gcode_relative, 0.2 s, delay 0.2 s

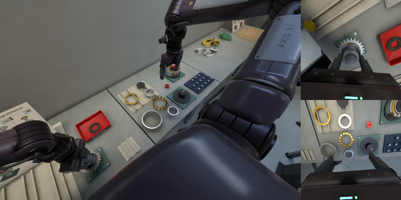R 416 -463 281, 0 0 -100, 0 -100 0, 110. L 374 108 116, 0 0 -100, 84 -55 0, 51. Base. Camera 111 -51 673, 46 -41 -79, -66 -75 0

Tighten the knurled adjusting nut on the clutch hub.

T2 G91 G1 X0.4 Y-0.4 Z0.8 A0.0 B0.0 C-9.2 S62.2
